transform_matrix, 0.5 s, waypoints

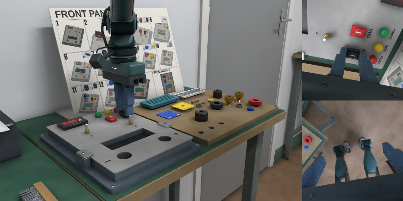R 412 -63 270, 0 0 -100, 0 -100 0, 110. L 332 550 37, 0 0 -100, 83 56 0, 24. Base. Camera -338 581 269, 94 -14 -30, -15 -99 -1
right matrix: 1.000 0.000 0.000 0.412 0.000 -1.000 0.000 -0.063 0.000 0.000 -1.000 0.270; gripper: 0.110
left matrix: -0.558 0.830 0.001 0.332 0.830 0.558 0.002 0.550 0.001 0.002 -1.000 0.037; gripper: 0.024
base: 0.000 0.000 0.000

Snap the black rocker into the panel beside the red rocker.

left matrix: -0.558 0.830 0.001 0.332 0.830 0.558 0.002 0.550 0.001 0.002 -1.000 0.021; gripper: 0.000
